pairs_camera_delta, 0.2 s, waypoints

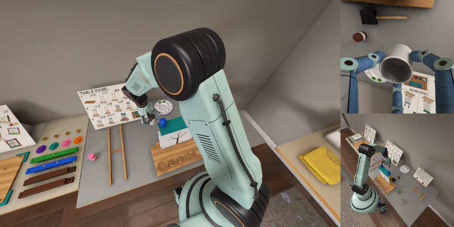R -115 28 705, 18 53 83, -98 4 19, 51, tips 0 -33 146, 28 16 146, -29 17 146. Base. Head -17 53. Camera 1562, 0 -61 -79

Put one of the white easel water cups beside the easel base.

position x=-26 y=+87 z=-74 rotation rx=-0.1 ry=+9.6 rz=+13.2 grip=-15 thumb thumb_x=+0 thumb_y=+8 thumb_z=-2 index index_x=-11 index_y=-5 index_z=-3 middle middle_x=+11 middle_y=-7 middle_z=-3 | base forward=+0 left=+0 turn_left=+0.0 | head pan=+1.0 tilt=+0.0
